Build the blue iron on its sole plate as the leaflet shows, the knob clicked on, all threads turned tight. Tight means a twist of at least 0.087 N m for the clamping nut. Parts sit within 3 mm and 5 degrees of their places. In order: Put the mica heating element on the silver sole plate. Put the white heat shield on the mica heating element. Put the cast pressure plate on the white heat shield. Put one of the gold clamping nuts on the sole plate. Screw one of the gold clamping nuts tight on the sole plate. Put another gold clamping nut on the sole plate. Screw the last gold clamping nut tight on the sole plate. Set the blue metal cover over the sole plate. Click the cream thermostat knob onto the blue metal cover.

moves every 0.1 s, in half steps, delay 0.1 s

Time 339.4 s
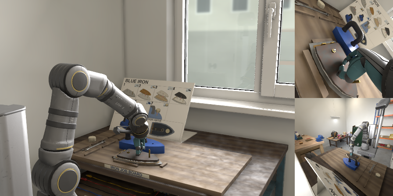C511 R491615546499600499527502596001t517528590i515547592m506538553e446529466

R498502499503572499500
R498502499502570501500
R498502499502570501500t499515492i504483488
R500500500501568498500
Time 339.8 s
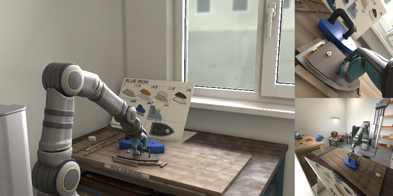C511 R491615546499600499561501579001t517529590i515547592m506538553e444529465

R500500500501552498500
hold
hold
hold
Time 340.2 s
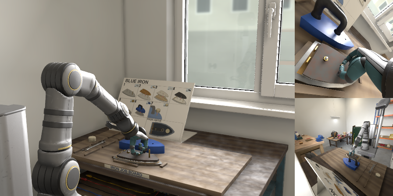C511 R491615546499600500579501561001t516529590i515547592m506538553e443529466

hold
hold
R501502503500514500500
R501502503500528500500
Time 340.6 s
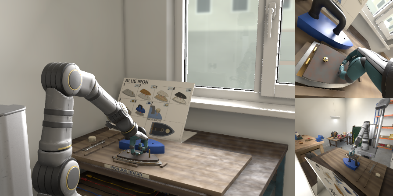C511 R491615546499600500580501560001t516529590i515547592m506538553e443529466

R502502501501540498500
R502502501501546498500
R500502500500548500500
R500502500498550499500
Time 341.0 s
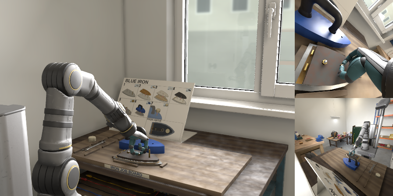C511 R491615546499600500590500543001t516528590i515547592m506538553e443529469

R500502500498550499500
R500502500498550499500
R502502501500550500500t499515492i504483486
R502502501500548500500
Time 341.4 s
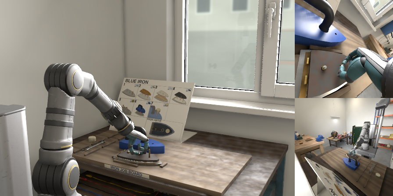C511 R491615545500600500598500519001t516528590i515547592m506538553e443531473

R502502501500548500500
R500502500500548500500
R500502500500550500500
R500502500500548500500
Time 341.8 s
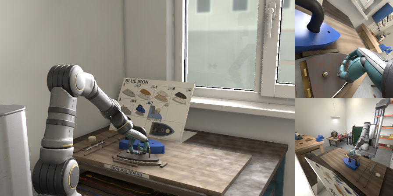C511 R491615545500600500600500494001t515528590i516547592m506538553e444532478

R502502501498536499500
hold
hold
hold
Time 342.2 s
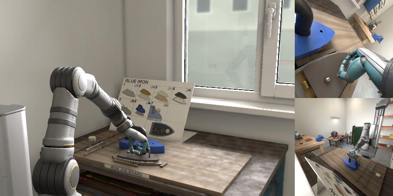C511 R491615545500600500597500476001t515528590i516547592m506538553e444534482

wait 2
R502502501t500508497i502490494
Rt500499500i500499500
Ri500501500
Rt500498500i500502500
Rt500497500i500503500
Rt500497500i500503500
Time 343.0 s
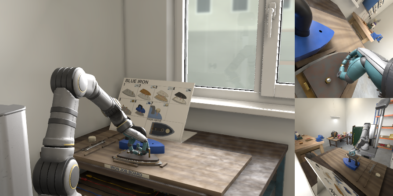C511 R491615545500600500597500475004t515526590i515548592m506538553e444534482

Rt500495500i499508499m500499504
Rt500498500i499508499m500498506
Rt500500501m500498506
Ri500501500m500500505
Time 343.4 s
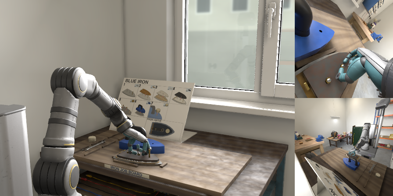C511 R491615545500600500597500475010t514523590i515556591m506536558e444534482

Ri500498500m500501504
hold
hold
hold
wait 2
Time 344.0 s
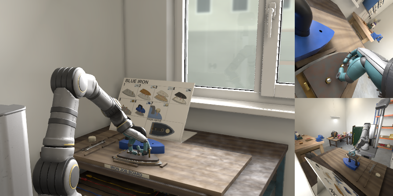C511 R491615545500600500597500475009t514524591i515554591m506537562e444534482

hold
R502500501502492501500
R504500502502456501500
R504500502502412501500
R504500502500376500500
R499500502500360500500
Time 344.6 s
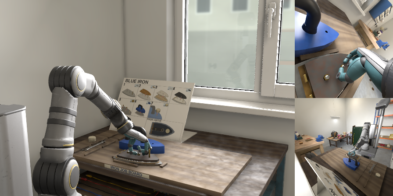C511 R492615546499600500600501509009t514524591i515554591m506537562e444531475

R499500502500372500500
R499500502502392501500i500500501
R501500503503412499500t500502499i500498500
R501500503503422499500t501506497i501494498m500500498
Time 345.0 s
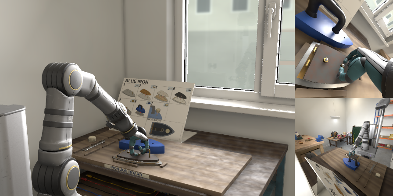C511 R491615546498600499576502565008t514525590i515554591m506537562e443529466

R501500503501426498500t500499500i500501501m500500501
R504498502501428498500t500498501
R503498503501428498500i499504502
R503498503503428499500i499503502
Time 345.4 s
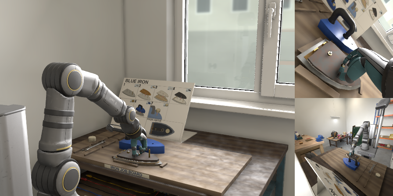C511 R491615546499600499547502588008t515525590i515553591m506537563e445529465

R502500505503418499500i499503501
R500500506504394502500
R497500507504370502500
R497498507504354502500i500502502
